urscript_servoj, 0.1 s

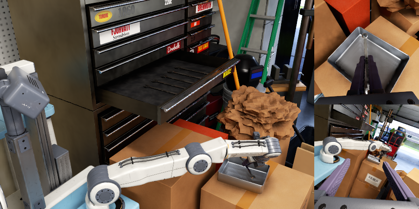R joints 17 16 117 64 109 27, 566 -55 1069, -26 96 -7, 93 26 24, 80. L joints 49 75 23 -40 82 -86, 572 761 810, -46 43 -77, 67 74 1, 7. Torso joints 555. Camera 908 -366 1662, -53 72 -45, 81 58 -1
servoj([0.2905, 0.2849, 2.0410, 1.1235, 1.9081, 0.4710]) # right
rq_move(0) # right
servoj([0.8604, 1.3137, 0.3993, -0.6950, 1.4339, -1.4938]) # left
rq_move(233) # left
set_torso([0.555])

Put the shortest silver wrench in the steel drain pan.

servoj([0.2911, 0.2855, 2.0407, 1.1231, 1.9085, 0.4701]) # right
servoj([0.9100, 1.3560, 0.4207, -0.6255, 1.3504, -1.4420]) # left
rq_move(255) # left
